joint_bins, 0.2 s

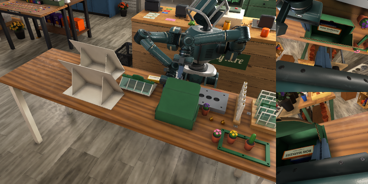R joints 112 34 -130 126 -156 74 120, 522 -147 123, 88 -4 -48, -6 -100 -3, 2. L joints 129 1 -109 81 -71 72 -109, 492 -69 264, 41 -3 -91, 9 100 0, 0. Torso joints 359. Base. Camera 1557 82 960, -73 -29 -62, -37 93 0

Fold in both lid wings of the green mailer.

128 128 128 128 128 128 128 0 125 127 130 128 134 132 130 0 128 128 128 128
